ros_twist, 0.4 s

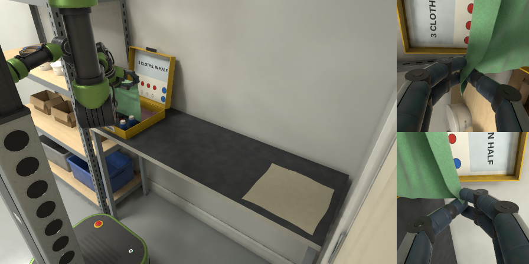R 439 27 245, 90 1 -44, 44 0 90, 0, tips 0 -3 146, 12 4 148, -12 3 146. L 434 241 239, 90 1 -44, -44 -1 -90, 0, tips 0 5 146, 12 -4 146, -12 -6 148. Base. Camera -310 -882 718, 68 50 -54, 60 -80 2

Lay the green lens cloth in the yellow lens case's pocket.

right_twist: {linear: {x: 0.038, y: 0.001, z: -0.042}, angular: {x: 0.01, y: 0.16, z: 0.00}}
right_gripper: {position: 0.000}
right_thumb: {thumb_x: 0.000, thumb_y: 0.000, thumb_z: 0.000}
right_index: {index_x: 0.000, index_y: 0.000, index_z: 0.000}
right_middle: {middle_x: 0.000, middle_y: 0.000, middle_z: 0.000}
left_twist: {linear: {x: 0.039, y: 0.001, z: -0.039}, angular: {x: 0.00, y: 0.15, z: 0.00}}
left_gripper: {position: 0.000}
left_thumb: {thumb_x: 0.000, thumb_y: 0.000, thumb_z: 0.000}
left_index: {index_x: 0.000, index_y: 0.000, index_z: 0.000}
left_middle: {middle_x: 0.000, middle_y: 0.000, middle_z: 0.000}
cmd_vel: {linear: {x: 0.000, y: 0.000}, angular: {z: 0.000}}
